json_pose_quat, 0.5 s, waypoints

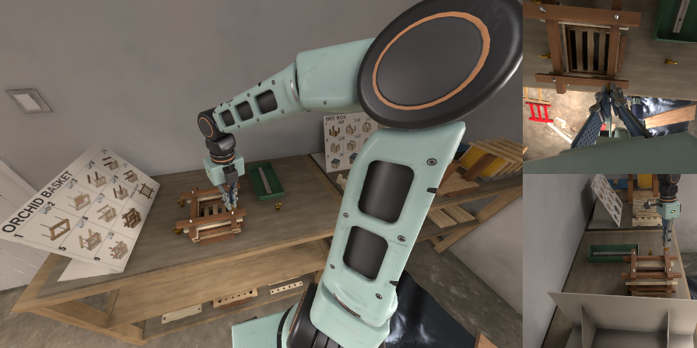R 402 133 183, 0 1 -100, 37 -93 -1, 5. Base. Camera 3 116 630, 75 -17 -64, -22 -98 0
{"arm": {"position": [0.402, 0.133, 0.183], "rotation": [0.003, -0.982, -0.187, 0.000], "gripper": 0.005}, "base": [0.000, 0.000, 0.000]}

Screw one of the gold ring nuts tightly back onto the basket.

{"arm": {"position": [0.401, 0.131, 0.172], "gripper": 0.000}}
